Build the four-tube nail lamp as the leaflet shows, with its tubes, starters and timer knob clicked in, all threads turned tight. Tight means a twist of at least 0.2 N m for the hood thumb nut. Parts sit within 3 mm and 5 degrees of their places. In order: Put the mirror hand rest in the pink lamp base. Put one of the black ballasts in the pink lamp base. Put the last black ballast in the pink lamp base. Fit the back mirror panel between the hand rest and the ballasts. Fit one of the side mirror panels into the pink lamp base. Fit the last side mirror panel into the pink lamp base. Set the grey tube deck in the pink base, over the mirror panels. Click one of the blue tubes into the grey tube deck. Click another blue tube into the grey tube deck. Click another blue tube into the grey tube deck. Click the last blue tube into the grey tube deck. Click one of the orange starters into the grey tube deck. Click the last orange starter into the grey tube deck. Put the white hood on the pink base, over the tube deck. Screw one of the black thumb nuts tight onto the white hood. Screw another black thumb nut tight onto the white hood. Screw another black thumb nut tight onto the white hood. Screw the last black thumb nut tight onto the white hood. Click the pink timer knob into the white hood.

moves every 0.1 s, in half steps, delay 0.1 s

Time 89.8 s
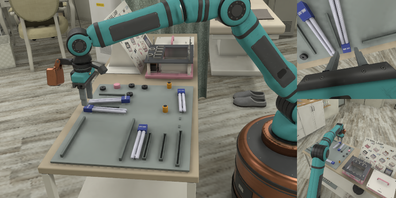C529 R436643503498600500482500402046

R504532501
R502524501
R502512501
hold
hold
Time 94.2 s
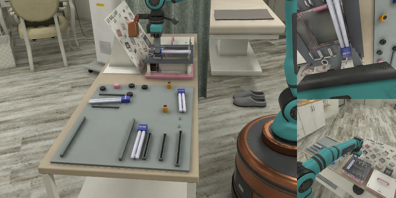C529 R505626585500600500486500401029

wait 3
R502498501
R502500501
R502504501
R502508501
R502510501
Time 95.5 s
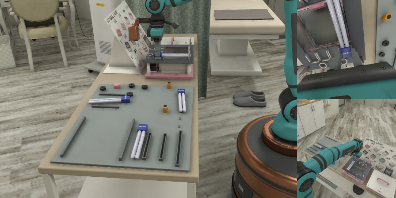C529 R505630585500600500486500401029

R502504501
R502508499
R502512499
R502516501
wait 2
R500506500
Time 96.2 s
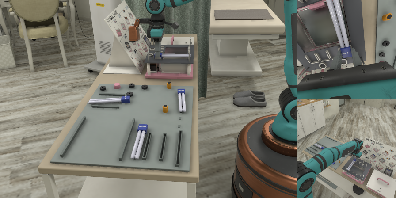C529 R505631585500600500486500401029

R500500500
R502498501
hold
hold
R502498499500498500510
hold
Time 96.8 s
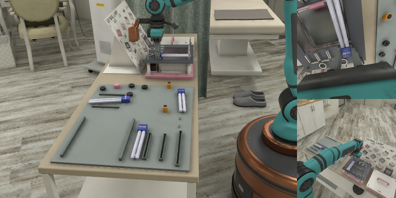C529 R505631585500600500486500401033

hold
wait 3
R502484501
R502466501
R502442494500502500500
R502430480500506500500
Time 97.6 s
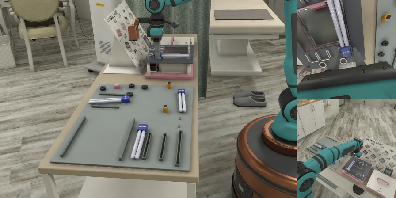C529 R505629585500600500487500401039

R494438442500516500500
R488458403500528500500
R482480368500540500500
R481490349500550500500
R479496340499558502500
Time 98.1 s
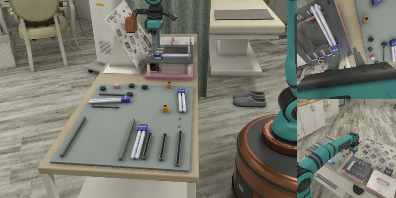C529 R503618570500600501472501404039

R480498338498562501500
R480498338498566501500
R480498338498568501500
R480498338499572502500
R480498338499572502500
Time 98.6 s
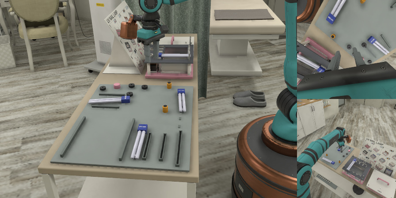C529 R498617534499600501430500428039

R478500338500570500500
R478502338498568499500
R480510338498566499500
R481522343498564499500
R482542351500558500500
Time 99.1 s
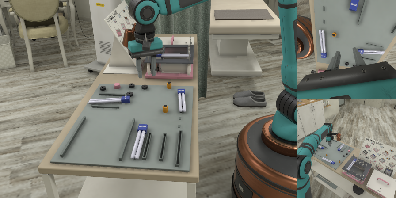C529 R493618497500600502403500475039

R483558364500550500500
R486570388499538502500
R489576416498528501500
R494574448498516501500
R498566472
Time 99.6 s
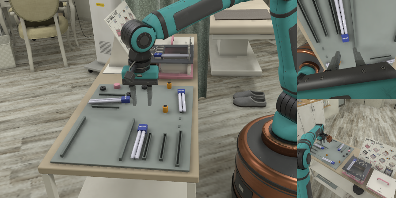C529 R489631469500600503401499511039

R501548488
R501530496
R502514499
hold
hold
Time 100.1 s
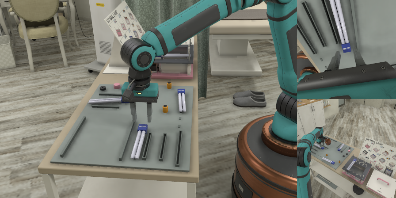C529 R488642465500600502401500515039

R502498501
hold
R502498501500500500507
R502506501
R502514501
R501526502
R501532502
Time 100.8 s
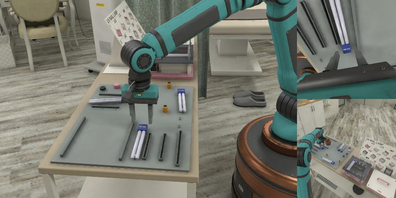C529 R488644465500600502401500514046

R502528501
R502520501
hold
hold
hold
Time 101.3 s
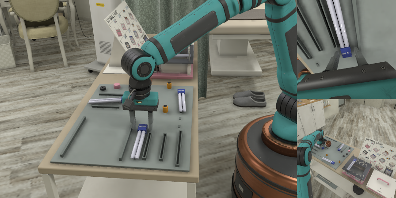C529 R488650465500600502401500514046

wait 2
R502496501500500500460
R502496501500500500460
R502498501500500500460
R502498501500500500490
R502498501500500500490
R502498501500500500490
hold
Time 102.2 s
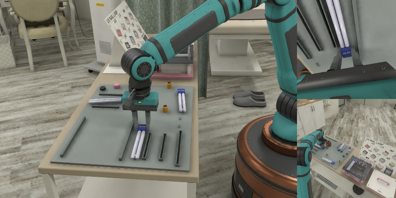C529 R488650465500600502401500514029

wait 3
R504482501
R503464503
R506430514
R508404531500496500500
R511386563500486500500
R515384594500474500500
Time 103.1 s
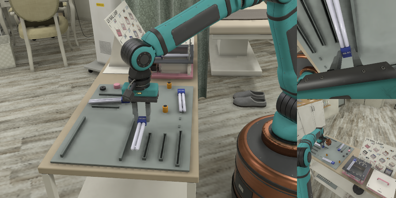C529 R489640467500600502401500514029

R519398622500464500500
R521414637500456500500
R522434648500452500500
R524450655500448500500
R524466661500444500500
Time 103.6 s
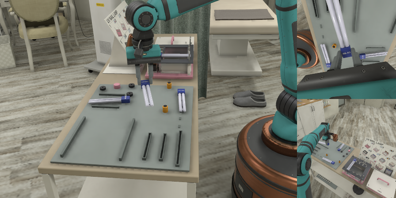C529 R492618493500600501401500486029

R524478663500442500500
R524490663502440501500
R524494663502440501500
R526498664501440502500
R525498665500440500500
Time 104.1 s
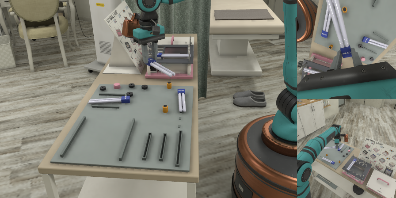C529 R497614530500600500417500444029

R525498665500440500500
R525498665502442501500
R525500665502444501500
R526500664502446501500
R523502660502450501500
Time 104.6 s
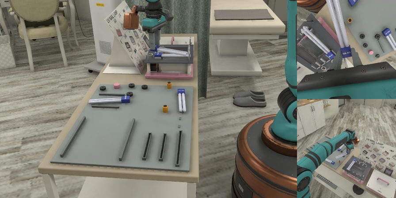C529 R502614567499600500451499413029

R522508654502456501500
R520524635502464499500
R518538611501472498500
R511552576501482498500
R507554548502490501500
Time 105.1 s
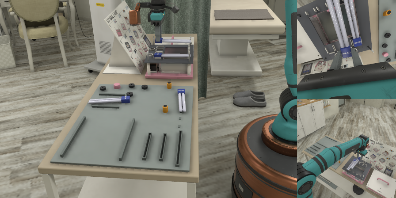C529 R507617599500600499482499402029

R504546522502496501500
R504530507
R502514501
hold
hold
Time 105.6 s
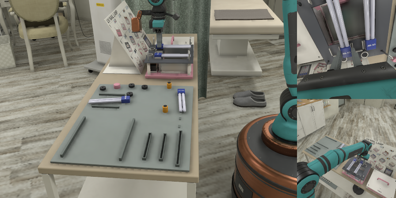C529 R508627605500600500486500401029

R502498501
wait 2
R502500501
R504502501
R504506501
R502508501
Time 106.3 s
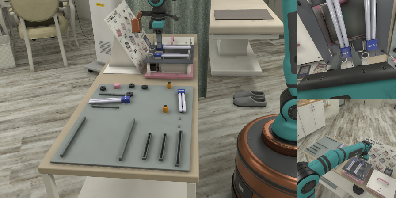C529 R508627605500600500486500401029

R502510501
R502510499
R502508499
R502504499
hold
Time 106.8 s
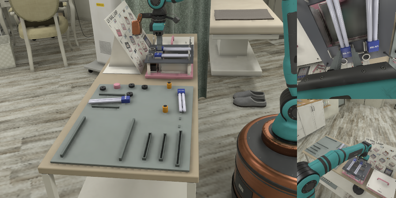C529 R508630605500600500486500401029

hold
hold
R502504501
R502508501
R502512501
R502516501
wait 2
R502506501
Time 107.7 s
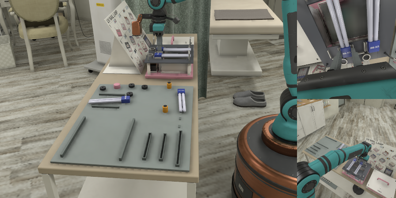C529 R508631605500600500486500401029

R502500501
R502498501
hold
hold
R502498499500500500510
hold
hold
R502498501
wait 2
R502484501
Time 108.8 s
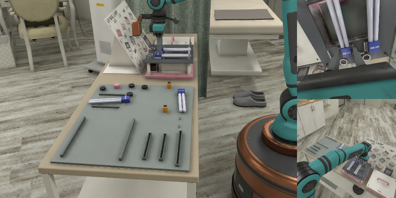C529 R508631605500600500486500401039

R502468499
R499444496
R496430486
R479436457500498500500
R464454423500496500500
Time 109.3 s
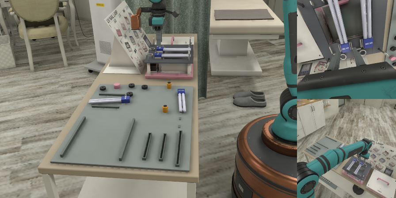C529 R507621604500600500486500401039

R446478391
R437490374500494500500
R431498364500494500500
R432498362498492499500
R432498360498494499500
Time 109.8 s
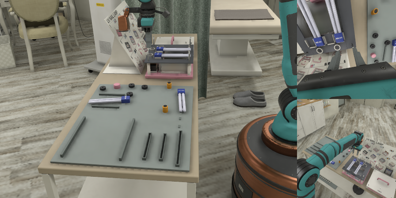C529 R494617578500600501490501400039

R432498360498492499500
R430500359498492499500
R432504362498492499500
R431516364498494499500
R434528367498494499500
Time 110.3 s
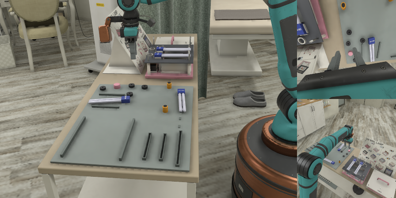C529 R478618547502600501496501400039

R438548376498494499500
R445560388498494499500
R458572413
R468574437
R482570462
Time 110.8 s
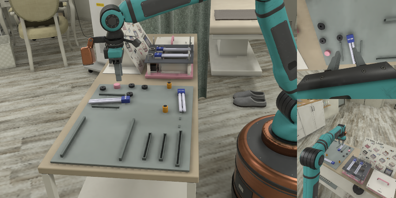C529 R465630521503600500500500400039

R492560479
R498544491
R501526498
R502512501
hold
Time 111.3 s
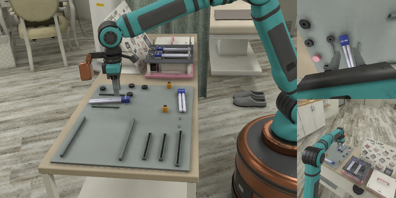C529 R463642518502600500500500400039

hold
hold
R502508501
R502520501
R502534501
R502540501
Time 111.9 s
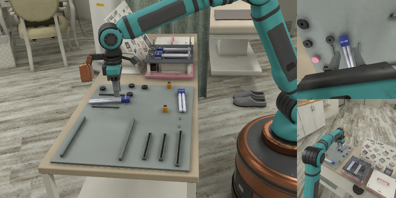C529 R463644518502600500500500400039

R502536501
R502524501
R502510501
hold
hold
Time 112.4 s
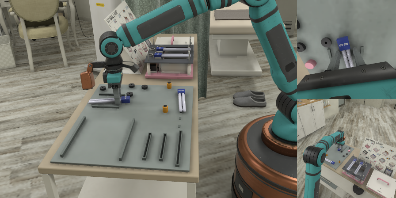C529 R463651518502600500500500400039

hold
R502496501500500500461
hold
hold
hold
hold
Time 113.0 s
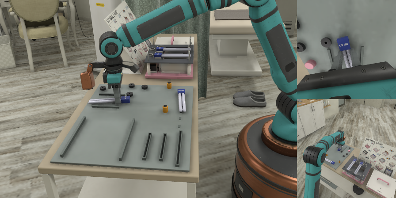C529 R463651518502600500500500400024

hold
R504482501
R505464504
R511432513500502500500
R517406528500510500500
R531388553500536500500
R543388575500564500500
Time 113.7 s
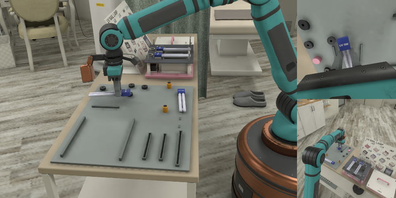C529 R464642520503600500498500400024

R553404592502586501500
R554422595502594501500
R554442595502596501500
R554454593502596501500
R553466592502596501500
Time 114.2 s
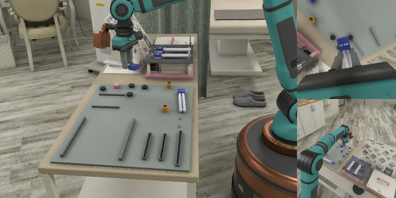C529 R475622538501600498441500420024

R551472592502596501500
R549480589501598498500
R550484587501598498500
R552490588502598499500
R551494590502596501500
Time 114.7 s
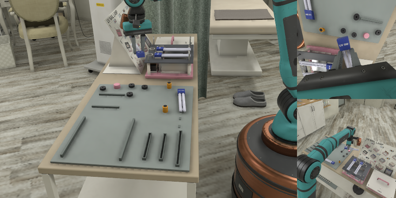C529 R486616559500600498401500483024

R551498590502596499500
R549498589501596498500
R551498590501598498500
R553498592502598499500
R556498595502598499500
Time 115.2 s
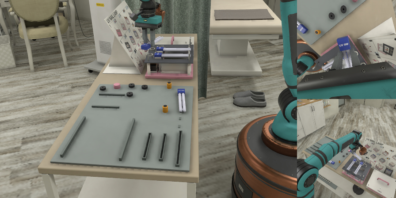C529 R497616579499600499417500556024

R557500600502596499500
R558502602501594498500
R560508603501590498500
R555522597501580498500
R548536585501568498500
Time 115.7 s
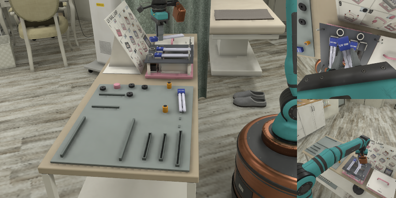C529 R509616601500600500478500598024

R537548561500546500500
R524552538502528501500
R512544518
R505530506
R502514501
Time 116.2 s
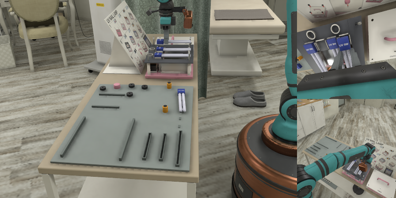C529 R516627614500600500513500599024

hold
hold
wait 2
R502500501498500499500
R502502501
R502508501
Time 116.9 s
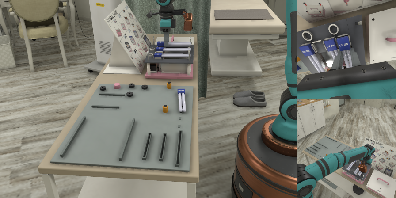C529 R517629614500600500513500599024

R502510499
R502512499
R502512499
R502508501
hold
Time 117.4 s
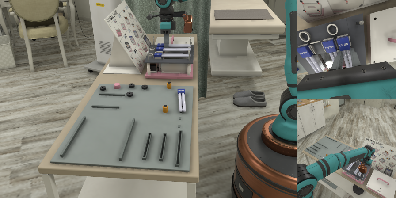C529 R517632614500600500513500599024

hold
R502504501
R502508501
R502512499
R502516499501500498500
hold
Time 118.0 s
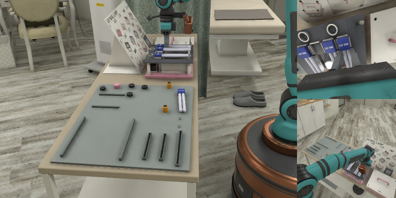C529 R517632614499600500513500599024

R502512501
R502506501
R502498501
hold
hold
hold
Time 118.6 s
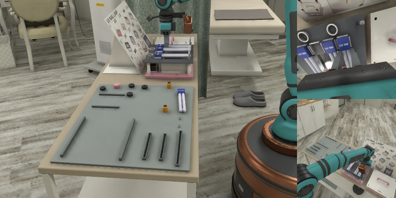C529 R517632614501600500513500599024

R502496499
hold
hold
hold
R502496501500500500510
R502498501500500500507
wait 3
